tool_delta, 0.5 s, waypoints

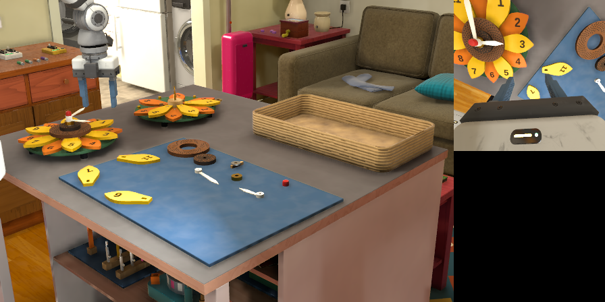R -346 468 1587, 0 100 1, 99 0 -13, 66. Base. Camera 625, -1 36 93, 100 2 0

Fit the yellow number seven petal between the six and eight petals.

R395504535500500475500
